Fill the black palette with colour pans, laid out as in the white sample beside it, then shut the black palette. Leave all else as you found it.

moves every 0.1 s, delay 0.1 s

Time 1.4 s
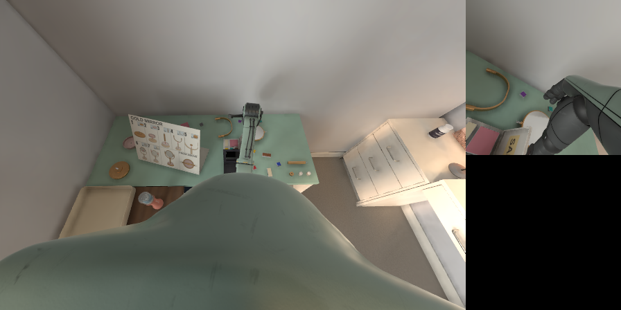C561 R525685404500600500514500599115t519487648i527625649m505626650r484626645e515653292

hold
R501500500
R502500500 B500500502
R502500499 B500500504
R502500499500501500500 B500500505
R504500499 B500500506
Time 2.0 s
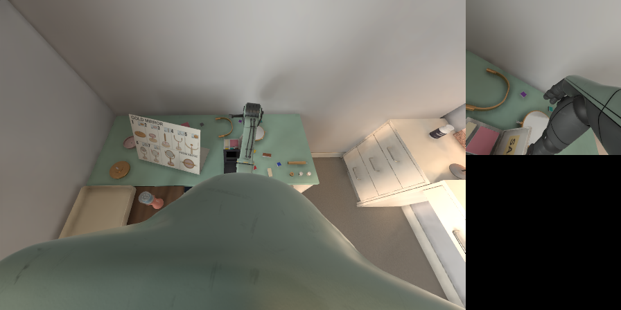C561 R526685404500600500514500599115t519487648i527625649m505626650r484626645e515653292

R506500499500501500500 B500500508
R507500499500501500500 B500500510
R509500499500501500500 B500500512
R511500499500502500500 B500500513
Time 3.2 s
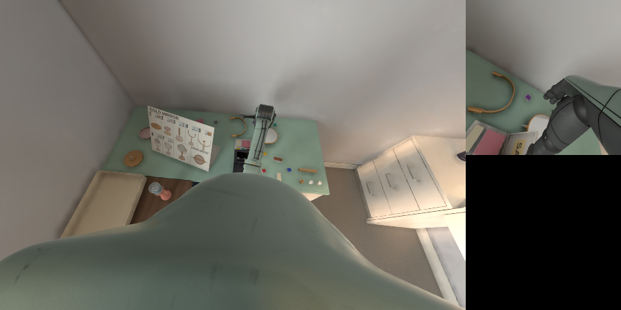C561 R543685401500600500524500597115t519487648i527625649m505626650r484626645e520653291

R524500494500504500500 B500500522
R525500493500504500500 B500500523
R525500493500504500500 B500500524
R526500492500504499500 B500500524
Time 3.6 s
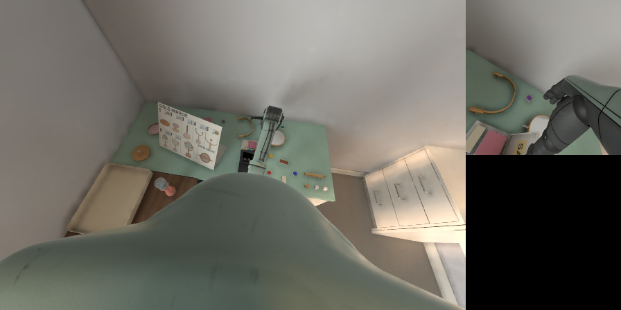C561 R555685398499600500530500595115t519487648i527625649m505626650r484626645e524653290

R527500491500505499500 B500500524
R528500490500505500500 B500500524
R528500489500505500500 B500500524
R527500489500505500500 B500500523
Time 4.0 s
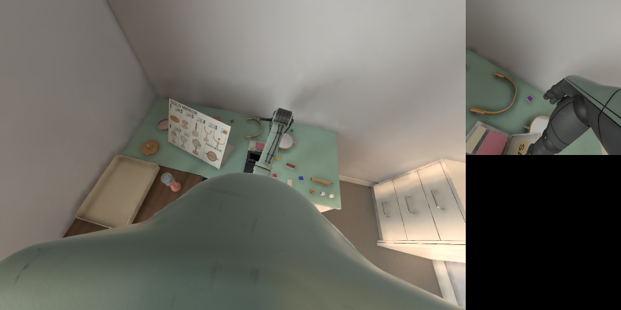C561 R566685395500600500536500593115t519487648i527625649m505626650r484626645e527653289

R527500489499505500500 B500500523
R527500489499504500500 B500500524
R525500488500504499500 B500500524
R525500488500505499500 B500500523
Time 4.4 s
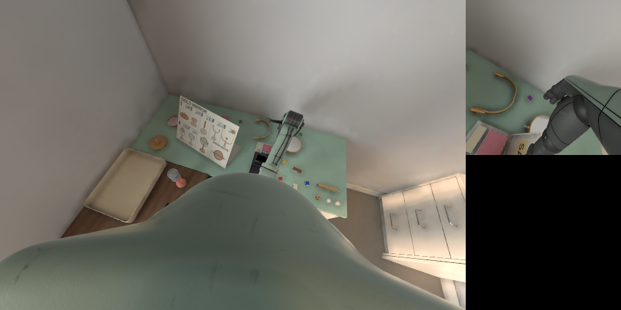C561 R578686390499600500543501590115t519487648i527625649m505626650r484626645e531653288

R525499487500505500500 B500500522
R525499487500505500500 B500500521
R525500487500504500500 B500500520
R523500487500504500500 B500500519
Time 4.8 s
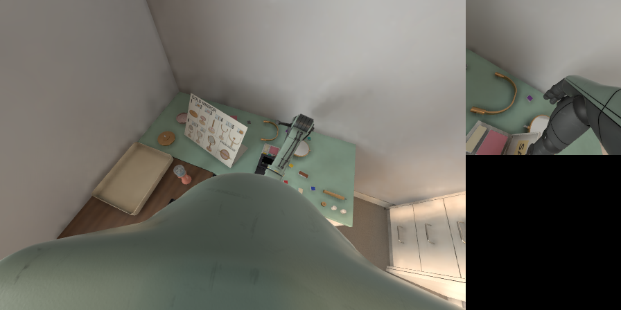C561 R589685385500600500549500587115t519487648i527625649m505626650r484626645e534653287

R521500487500504499500 B500500519
R520500488500504499500 B500500518
R519500488500504500500 B500500516
R519499488500504500500 B500500515
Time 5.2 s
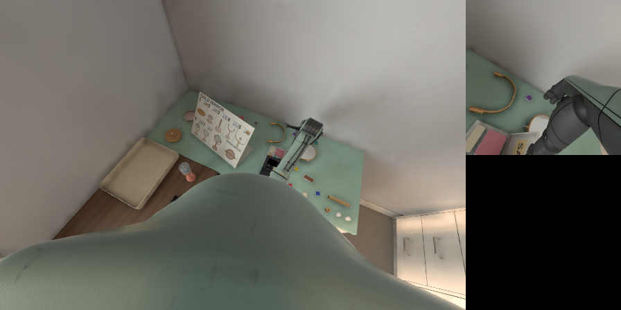C561 R600686379500600500555500583115t519487648i527625649m505626650r484626645e538652285

R517500489500503500500 B500500514
R515500490500503500500 B500500512
R514500490499503499500 B500500511
R512500491499502499500 B500500509
